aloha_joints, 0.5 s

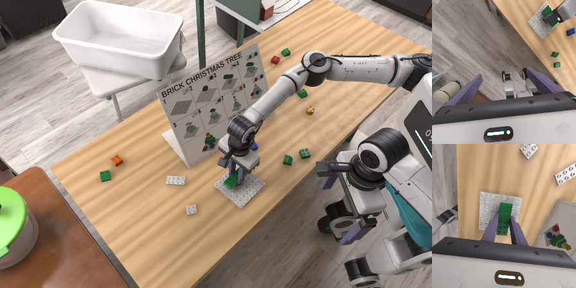R joints 92 14 -102 52 -82 82 0, 601 -128 47, 0 0 -100, 62 -78 0, 30. L joints 127 32 -99 96 -58 97 -117, 419 132 290, 0 0 -100, 0 -100 0, 128. Torso joints 375. Base. Camera 738 400 1001, -7 -57 -82, -99 13 0
[2.208, 0.558, -1.735, 1.671, -1.018, 1.699, -2.037, 1.00, 1.599, 0.237, -1.775, 0.913, -1.428, 1.437, -0.004, 0.24, 0.375, 0.000, 0.000, 0.000]

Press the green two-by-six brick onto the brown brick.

[2.208, 0.557, -1.735, 1.668, -1.018, 1.700, -2.038, 1.00, 1.592, 0.234, -1.777, 0.909, -1.431, 1.432, -0.006, 0.00, 0.374, 0.000, 0.000, 0.000]
